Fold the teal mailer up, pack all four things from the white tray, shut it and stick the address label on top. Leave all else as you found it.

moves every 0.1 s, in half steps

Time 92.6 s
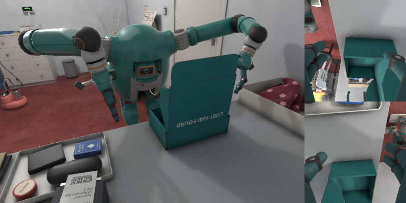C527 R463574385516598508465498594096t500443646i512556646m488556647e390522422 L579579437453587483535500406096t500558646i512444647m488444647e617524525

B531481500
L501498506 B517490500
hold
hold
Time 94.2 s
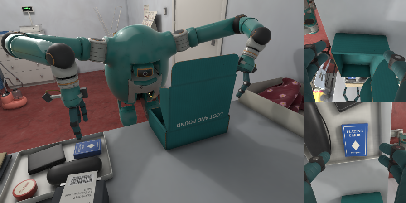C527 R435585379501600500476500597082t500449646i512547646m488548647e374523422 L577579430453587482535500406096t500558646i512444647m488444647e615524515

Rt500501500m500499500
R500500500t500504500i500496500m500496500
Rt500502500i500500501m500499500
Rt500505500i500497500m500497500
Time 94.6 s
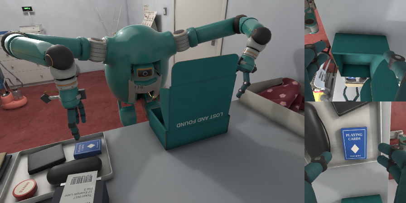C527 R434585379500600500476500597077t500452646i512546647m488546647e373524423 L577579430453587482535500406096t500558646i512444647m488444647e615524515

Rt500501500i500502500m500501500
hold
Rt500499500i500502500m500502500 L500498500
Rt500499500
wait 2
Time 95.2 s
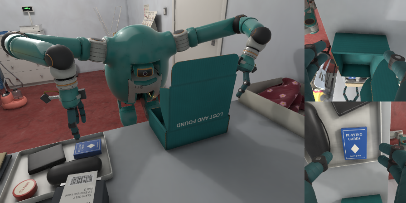C527 R434585379500600500476500597077t500452646i512547647m488547647e373524423 L577579430453587482535500406096t500558646i512444647m488444647e615524515

R506520502
R513540502
R515556503500498500500
R515564503499496502500
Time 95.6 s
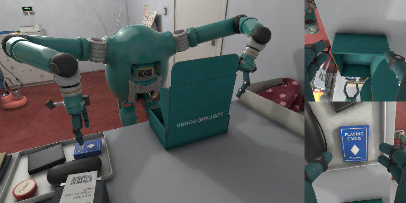C527 R437592379500600500475500597077t500452646i512547647m488547647e375526421 L577579430453587482535500406096t500558646i512444647m488444647e615524515

R508562503e511510488
R503554502
R500542500
R500532500t500504500i500496500m500496500
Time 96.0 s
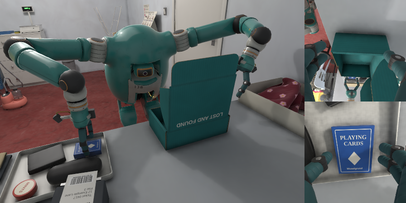C527 R438605380500600500474500597077t500452646i512547647m488547647e377528419 L577579430453587482535500406096t500558646i512444647m488444647e615524515

R501516498t500505500i500495500m500495500
R500506500i500495500m500495500
Rt500504500i500495500m500495500
Rt500504500i500495500m500495500
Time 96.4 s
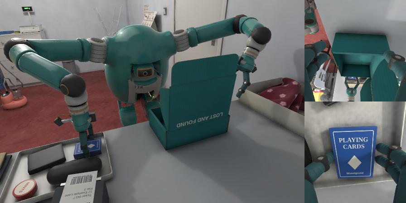C527 R438607379500600500474500597068t500457646i512542647m488542647e377529418 L577579430453587482535500406096t500558646i512444647m488444647e615524515

R500500500t500504500i500495500m500495500
Rt500505500i500495500m500495500
Rt500502500i500499500m500499500
Rt500507499i500496499m500496499
Rt500512498i500492499m500492499
Rt500513498i500490499m500491499
Rt500513498i500489499m500489499
Rt500513498
R500496500
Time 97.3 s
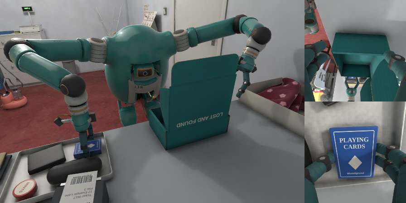C527 R438607379500600500474500597061t500460645i512538647m488538647e377529418 L577579430453587482535500406096t500558646i512444647m488444647e615524515

R500478500
R500456500
R500434500
R503420502
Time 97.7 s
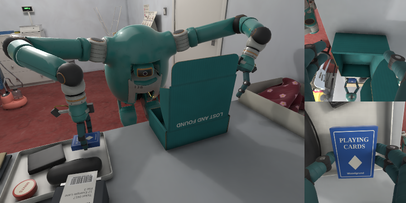C527 R438596379500600499474501597061t500460645i512538647m488538647e376527420 L577579430453587482535500406096t500558646i512444647m488444647e615524515

R519418511
R539428525501498498500
R569456544501496498500
R592484560500494500500e547490467
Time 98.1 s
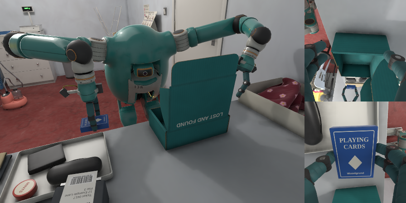C527 R449583387500600500472501596061t500460645i512538647m488538647e379523418 L577579430453587482535500406096t500558646i512444647m488444647e615524515

R602498567502494501500e562490460
R605500569500494500500e569496458 L500500500
R604502571501494498500e580496459
R604502568501494498500
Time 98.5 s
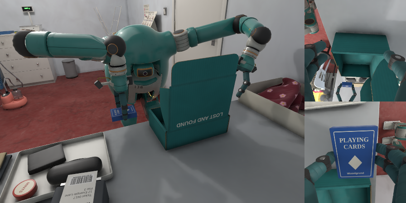C527 R471584403500600500468500595061t500460645i512538647m488538647e394522410 L577579430453587482535500406096t500558646i512444647m488444647e615524515

R606502565
R608500561501496498500
R611502551e615498478
R614502536e618496488
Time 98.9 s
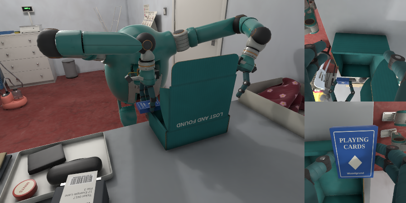C527 R495584415500600500465500594061t500460645i512538647m488538647e418521403 L577579430453587483535500406096t500558646i512444647m488444647e615524515

R610502507
R603506479
R583520458
R562538450
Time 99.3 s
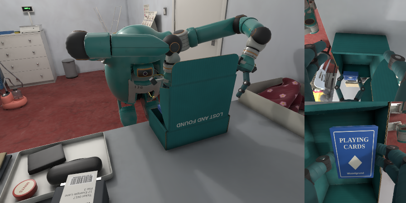C527 R516587410500600500465500594061t500460645i512538647m488538647e440524403 L577579430453587482535500406096t500558646i512444647m488444647e615524515

R534562465
R511578484
R501576496
R498562499
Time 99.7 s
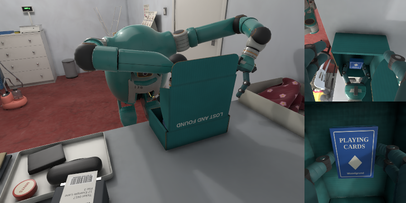C527 R519602407500600500465500594061t500460645i512538647m488538647e445533402 L577579430453587482535500406096t500558646i512444647m488444647e615524515

R499542502
R499524502
R500510500
hold
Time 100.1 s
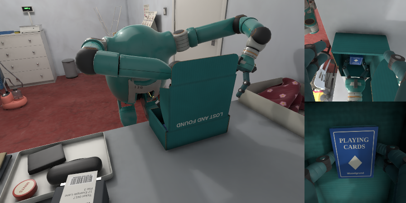C527 R519607407501600500465500594061t500460645i512538647m488538647e445536402 L577579430453587482535500406096t500558646i512444647m488444647e615524515

R498502499499500502500
hold
Rt500510499i500492499m500492499
Rt500503500i500497500m500497500
R498500499t500499500i500501500m500501500
Rt500498500i500502500m500502500
Rt500497500i500503500m500503500
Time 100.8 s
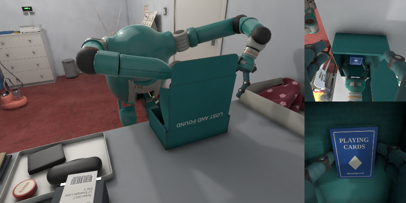C527 R519607407500600500465500594065t500458645i512540647m488540647e445536402 L577579430453587482535500406096t500558646i512444647m488444647e615524515

Rt500496500i500504500m500504500
R500496500t500497500
R500476500m500503500
R502452501
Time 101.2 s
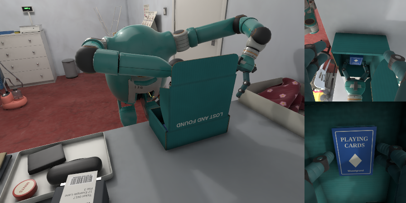C527 R519603407500600500465500594071t500455645i512543647m488543647e445535402 L577579430453587482535500406096t500558646i512444647m488444647e615524515

R502426501e497454505
R497410505t500496500i500504500m500504500
R473416525t500488500i500513500m500512500
R445436544t500481500i500520500m500520500
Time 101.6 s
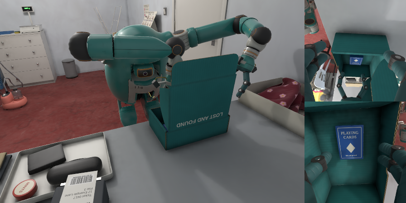C527 R515586411500600499465501594086t500448646i512551647m488551647e442525403 L577579430453587482535500406096t500558646i512444647m488444647e615524515

R415464545t500478500i500519500m500520500
R395488534t500486500i500514500m500515500
R383500503t500492500i500510500m500509500
R379502471503504500500t500495500
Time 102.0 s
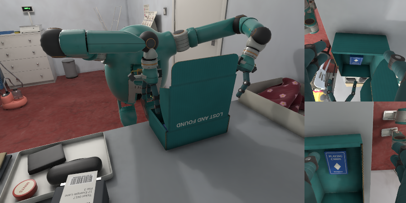C527 R491583414500600499466501594123t500430646i512570647m488570647e421521403 L577579430453587482535500406096t500558646i512444647m488444647e615524515

R380504452502524501500m500502500e373500524
R381504446502544501500t500499500e383496535
R384502446502554501500e391494543
R385502444500554503500
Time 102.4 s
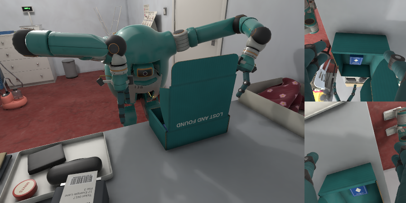C527 R466584402501600500498500600126t500428646i512572647m488571647e394521410 L577579430453587482535500406096t500558646i512444647m488444647e615524515

R384502443499554502500
R384504443499554502500
R385502444499554502500
R385502444499554502500
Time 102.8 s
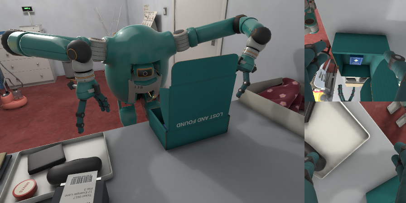C527 R441584390501600500539500592126t500428646i512571647m488571647e375522422 L577579430453587482535500406096t500558646i512444647m488444647e615524515

R385502444499554502500
R384502443500554503500
R385502444500554503500
R389502446499552502500
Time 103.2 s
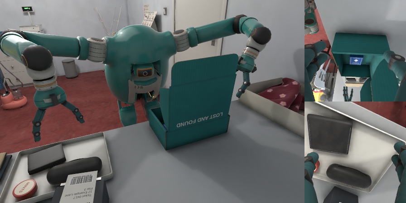C527 R416585377500600501573500568126t500428646i512571647m488571647e366522431 L577579430453587482535500406096t500558646i512444647m488444647e615524515

R407502455499542502500
R434502468499532502500
R465502483499518502500
R489500495
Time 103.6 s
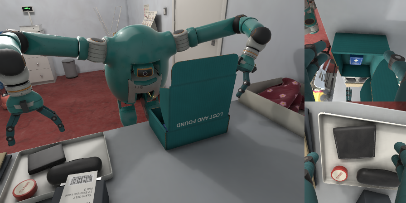C527 R404585370500600500585500553126t500428646i512571647m488571647e364523434 L577579430453587482535500406096t500558646i512444647m488444647e615524515

hold
hold
R505520496500498500500
R509540494500496500500
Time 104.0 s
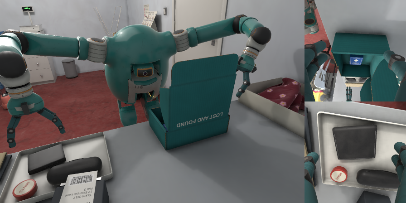C527 R404588370500600500584500553126t500428646i512571647m488571647e364523433 L577579430453587482535500406096t500558646i512444647m488444647e615524515

R507556493500496500500
R506564495e509506487
R504562498498498499500
R503550500
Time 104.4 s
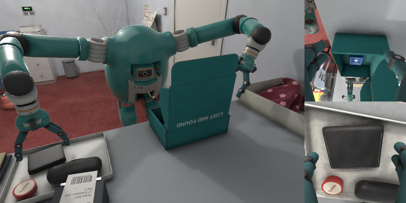C527 R406601369500600500583500555126t500428646i512571647m488571647e366525431 L577579430453587482535500406096t500558646i512444647m488444647e615524515

R500540500
R500530500t500504500i500497500m500497500
R500518500t500505500i500496500m500496500
R500508500m500496500
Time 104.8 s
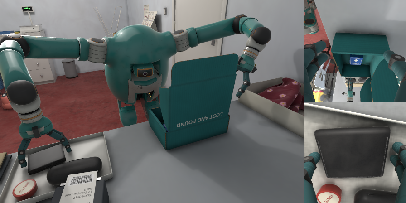C527 R406607369500600500583500555119t500432646i512568647m488568647e366526429 L577579430453587482535500406096t500558646i512444647m488444647e615524515

Rt500503499i500496499m500496499
Ri500496499m500496499
Rt500503500i500496500m500496500
Rt500503500i500495500m500495500
Rt500504500i500495500m500495500
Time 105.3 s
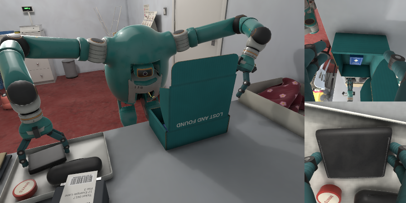C527 R406607369500600500583500555108t500436645i512561647m488561647e366526429 L577579430453587482535500406096t500558646i512444647m488444647e615524515

Ri500495500m500495500
Rt500500501i500499500m500499500
Rt500505502i500497501m500496501
Rt500511502i500493501m500493501
Rt500514502i500491502m500491502
R500496500
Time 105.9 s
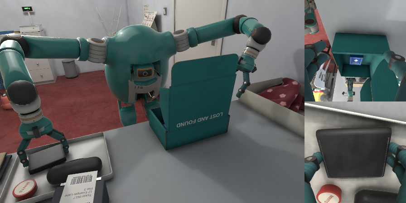C527 R406607369500600500583500555105t500438646i512560647m488559647e366526429 L577579430453587482535500406096t500558646i512444647m488444647e615524515

R500478500t500513501i500489501m500488501
R500456500
R500434500i500489501
R504418501m500490501
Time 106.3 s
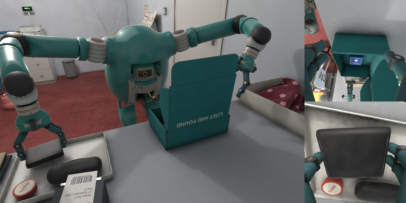C527 R405598369500600500583500555103t500438646i512558647m488558647e365525431 L577579430453587482535500406096t500558646i512444647m488444647e615524515

R523418509502490501500
R546428522502478501500
R576458538500464500500
R601486551501452498500
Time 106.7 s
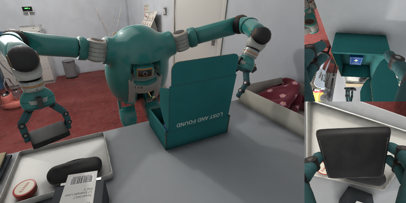C527 R415583374500600499573501568103t500438646i512558647m488558647e366522431 L577579430453587482535500406096t500558646i512444647m488444647e615524515

R612500556501446498500e529494469
R613502555500446500500e535492464
R613500558500446500500e545496456
R613500558501446498500e552496454
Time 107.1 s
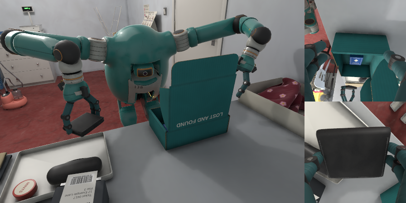C527 R440583387499600499540501592103t500438646i512558647m488558647e374521423 L577579430453587483535500406096t500558646i512444647m488444647e615524515

R613500558501446498500
R613500558501446498500
R613502558503446500500
R612500556501446498500
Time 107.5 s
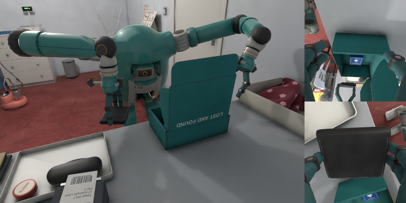C527 R464584401499600500499500600103t500438646i512558647m488558647e390521412 L577579430453587483535500406096t500558646i512444647m488444647e615524515

R613500558501446498500e599498457
R615500556501452498500e611498463
R616502550501470498500e616500471
R618502544e623500481
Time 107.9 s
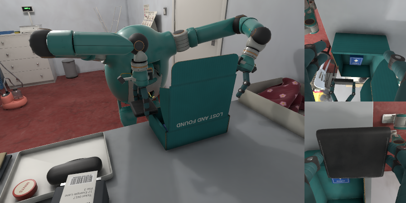C527 R489584413500600500465500594103t500438646i512558647m488558647e415521403 L577579430453587483535500406096t500558646i512444647m488444647e615524515

R617502531e621500492
R615502520
R611502505
R608502493
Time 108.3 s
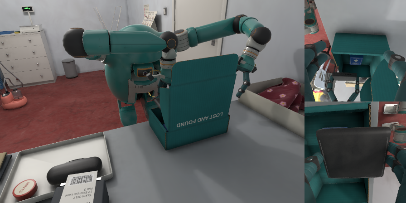C527 R515584418499600500465500594103t500438646i512558647m488558647e441522403 L577579430453587483535500406096t500558646i512444647m488444647e615523515

R605502486
R604504485
R596516485
R582534487
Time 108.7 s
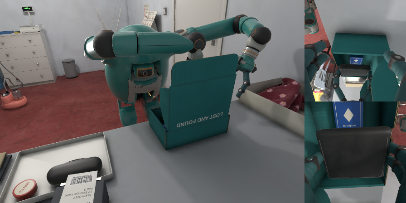C527 R537586415500600500465499594103t500438646i512558647m488558647e463526410 L577579430453587483535500406096t500558646i512444647m488444647e615523515

R552560492
R521578495
R502578497
R498564499
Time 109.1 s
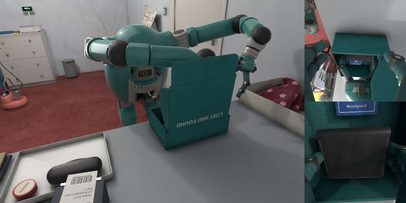C527 R545601414500600500465500594103t500438646i512558647m488558647e470535412 L577579430453587483535500406096t500558646i512444647m488444647e615524515

R498544499
R500524500
R500510500
hold
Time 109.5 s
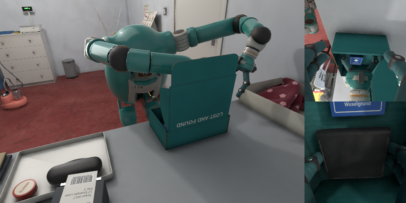C527 R545607414501600500465501594103t500438646i512558647m488558647e470538412 L577579430453587482535500406096t500558646i512444647m488444647e615523515

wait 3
Rt500507501i500495500m500495500
R498502499t500501500i500500501m500500501
Rt500498500i500501500m500501500
Rt500497500i500502500m500502500
R499502502t500496500i500503500m500503500
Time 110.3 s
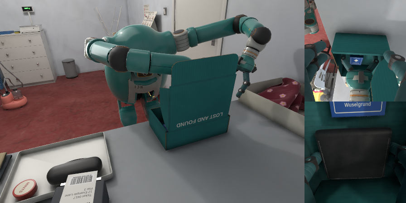C527 R545607414501600500465500594109t500435645i512561647m488561647e470538412 L577579430453587482535500406096t500558646i512444647m488444647e615524515

R499496502t500495500i500506500m500506500
R500478500t500497500
R501454498t500499500
R500428500
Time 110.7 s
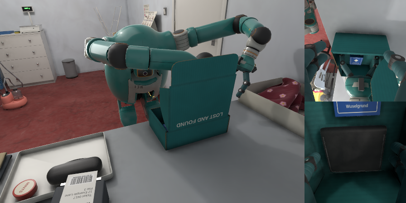C527 R545600414501600500465500594118t500431645i512567647m488566647e470536412 L577579430453587482535500406096t500558646i512444647m488444647e615523515

R494412501t500508500i500496500m500496500
R471418504t500515500i500488500m500488500
R443434509t500513500
R412460511t500508500i500489500m500489500e417462469 Le500502500
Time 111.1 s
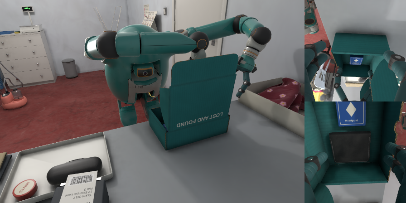C527 R536584415501600500465501594094t500445645i512556647m488556647e463526410 L577579430453587482535500406096t500558646i512444647m488444647e615523515

R392486515t500504500i500489500m500488500
R384500516t500503500i500489500m500488500
R380500514t500505500i500496500m500495500
R378500503t500507500i500495500m500496500
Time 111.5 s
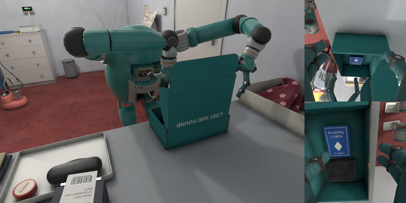C527 R510583418501600499465501594079t500449645i512546647m488545647e439521403 L577579430453587482535500406096t500558646i512444647m488444647e615524515

R382502488t500499500i500499500m500499500
R384502467t500500501i500495500m500495500
R391502450t500501500i500498500m500499500e388498514
R401502433t500506500
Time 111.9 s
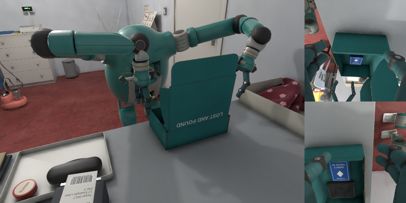C527 R485583410501600500465500594075t500451646i512543647m488542647e412521404 L577579430453587482535500406096t500558646i512444647m488444647e615524515

R413502419t500501500
R419502409500502503500t500505500i500496500m500496500
R422500406t500502500i500500499m500501500
R422500406t500504500i500497500m500497500
